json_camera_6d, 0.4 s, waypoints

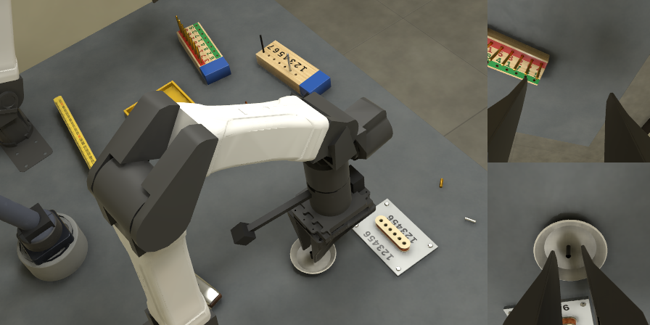R 98 128 949, 18 61 78, -55 -59 59, 24. L -190 -327 1222, 19 57 80, -63 -55 55, 75. Camera 858, -17 -60 -78
{"right": {"position": [0.098, 0.128, 0.949], "rotation": [-0.816, 0.530, -0.230, -0.550, -0.592, 0.588], "gripper": 0.024}, "left": {"position": [-0.190, -0.327, 1.222], "rotation": [-0.749, 0.611, -0.256, -0.634, -0.546, 0.548], "gripper": 0.075}}

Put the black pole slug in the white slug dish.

{"right": {"position": [0.099, 0.123, 0.945], "rotation": [-0.814, 0.537, -0.221, -0.550, -0.593, 0.588], "gripper": 0.039}, "left": {"position": [-0.190, -0.327, 1.222], "rotation": [-0.749, 0.611, -0.256, -0.633, -0.546, 0.548], "gripper": 0.075}}
